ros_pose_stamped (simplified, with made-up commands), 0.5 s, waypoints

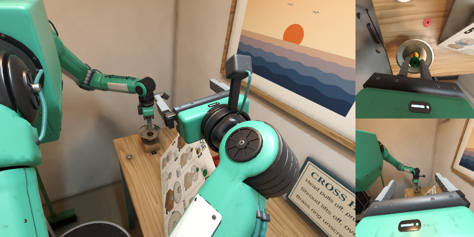R 387 -272 1395, 9 99 -7, 98 -8 17, 110. L 453 182 997, 6 -2 -100, -26 -97 0, 28. Base. Camera 204 -585 1571, 39 74 -55, 90 -43 5
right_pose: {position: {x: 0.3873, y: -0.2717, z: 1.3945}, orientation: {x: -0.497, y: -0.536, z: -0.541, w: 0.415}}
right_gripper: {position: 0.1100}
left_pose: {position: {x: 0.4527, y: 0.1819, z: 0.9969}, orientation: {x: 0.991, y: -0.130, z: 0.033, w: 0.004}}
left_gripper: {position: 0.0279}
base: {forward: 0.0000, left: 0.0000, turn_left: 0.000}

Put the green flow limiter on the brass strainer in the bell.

right_pose: {position: {x: 0.3874, y: -0.2716, z: 1.3946}, orientation: {x: -0.497, y: -0.537, z: -0.541, w: 0.414}}
left_pose: {position: {x: 0.4526, y: 0.1825, z: 0.9839}, orientation: {x: 0.991, y: -0.130, z: 0.033, w: 0.004}}
left_gripper: {position: 0.0181}
base: {forward: 0.0001, left: -0.0001, turn_left: 0.000}
